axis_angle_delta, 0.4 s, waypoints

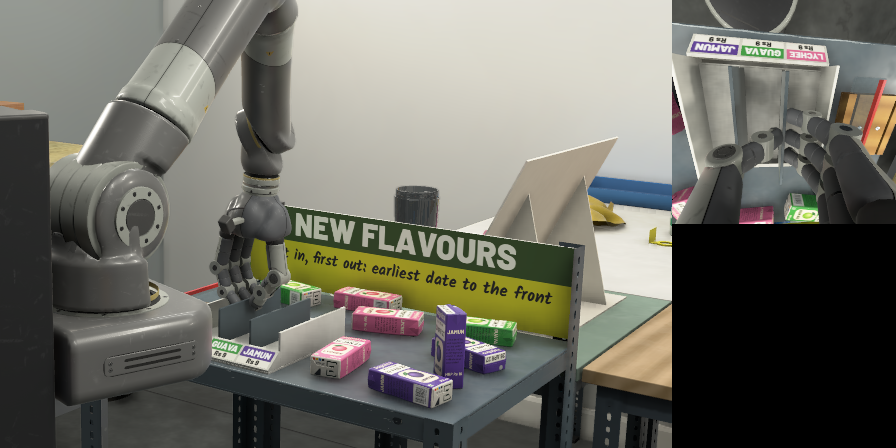R 504 340 77, -3 9 -100, -32 94 9, 0, tips 0 -12 175, 30 9 178, 0 9 177, -30 9 177. Base. Camera -526 -1129 560, 62 76 -20, 78 -63 3

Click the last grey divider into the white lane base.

position: 0.0 0.0 -0.2; rotation: 0.89 0.46 -0.02 0.5; thumb: 0.0 2.0 -1.0; index: 0.0 -1.0 -0.4; middle: 0.0 -1.1 -0.5; ring: 0.0 -1.1 -0.5
base: 0.0 0.0 0.0
